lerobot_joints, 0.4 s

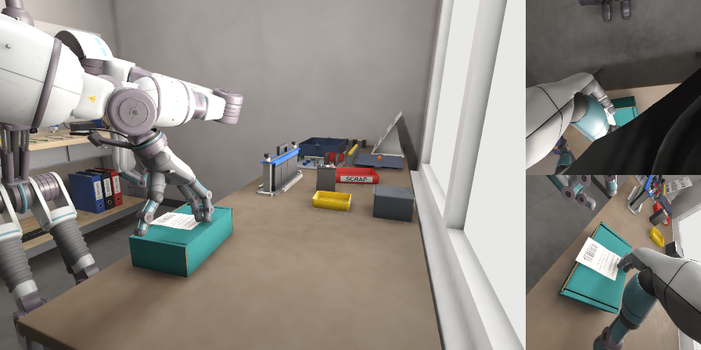R joints 121 34 -114 104 94 -42 -29, 676 -6 99, 20 -20 -96, -4 98 -21, 119, tips 21 -29 142, 29 143 145, 6 146 145. L joints 95 40 -87 142 47 -104 -50, 512 109 159, 81 37 -46, 31 39 87, 15, tips 21 -33 153, 23 -83 155, 9 -54 92. Torso joints 471. Base. Camera 1136 -409 364, -50 83 -26, 86 52 0
{"right_j1.pos": 121.4, "right_j2.pos": 33.5, "right_j3.pos": -114.0, "right_j4.pos": 104.2, "right_j5.pos": 93.7, "right_j6.pos": -42.3, "right_j7.pos": -29.3, "right_grip.pos": 100, "right_thumb_x.pos": 21.5, "right_thumb_y.pos": -29.2, "right_thumb_z.pos": 142.4, "right_index_x.pos": 29.1, "right_index_y.pos": 143.5, "right_index_z.pos": 144.6, "right_middle_x.pos": 5.9, "right_middle_y.pos": 145.7, "right_middle_z.pos": 145.0, "left_j1.pos": 94.7, "left_j2.pos": 39.9, "left_j3.pos": -86.6, "left_j4.pos": 142.1, "left_j5.pos": 47.0, "left_j6.pos": -103.9, "left_j7.pos": -50.2, "left_grip.pos": 13, "left_thumb_x.pos": 21.0, "left_thumb_y.pos": -32.8, "left_thumb_z.pos": 153.5, "left_index_x.pos": 22.9, "left_index_y.pos": -83.0, "left_index_z.pos": 154.9, "left_middle_x.pos": 9.0, "left_middle_y.pos": -53.9, "left_middle_z.pos": 92.4, "t1.pos": 471.4, "forward.pos": 0.0, "left.pos": 0.0, "turn_left.pos": 0.0}

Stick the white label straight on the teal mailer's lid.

{"right_j1.pos": 121.9, "right_j2.pos": 32.4, "right_j3.pos": -115.0, "right_j4.pos": 103.8, "right_j5.pos": 92.2, "right_j6.pos": -43.3, "right_j7.pos": -27.5, "right_grip.pos": 100, "right_thumb_x.pos": 21.4, "right_thumb_y.pos": -28.9, "right_thumb_z.pos": 142.1, "right_index_x.pos": 29.3, "right_index_y.pos": 141.1, "right_index_z.pos": 145.8, "right_middle_x.pos": 5.8, "right_middle_y.pos": 145.7, "right_middle_z.pos": 145.1, "left_j1.pos": 94.8, "left_j2.pos": 39.9, "left_j3.pos": -86.5, "left_j4.pos": 141.9, "left_j5.pos": 47.3, "left_j6.pos": -104.2, "left_j7.pos": -50.2, "left_grip.pos": 13, "left_thumb_x.pos": 21.2, "left_thumb_y.pos": -32.7, "left_thumb_z.pos": 153.5, "left_index_x.pos": 22.9, "left_index_y.pos": -83.4, "left_index_z.pos": 154.8, "left_middle_x.pos": 9.0, "left_middle_y.pos": -53.8, "left_middle_z.pos": 92.5, "t1.pos": 470.9, "forward.pos": 0.0, "left.pos": -0.2, "turn_left.pos": 0.0}
